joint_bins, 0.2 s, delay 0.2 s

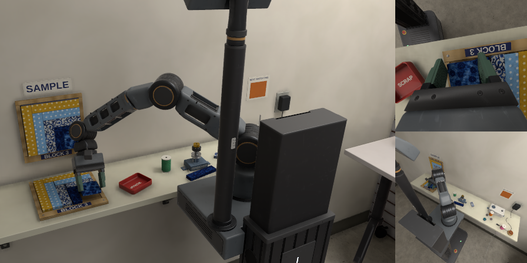R joints -52 53 74 30 76 37, 302 454 942, -57 7 -82, 1 100 7, 62. Torso joints 545. Base. Camera -866 728 1697, 78 -45 -42, -48 -87 4

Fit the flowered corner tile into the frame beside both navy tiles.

128 130 128 128 127 128 158 128 128 128 128
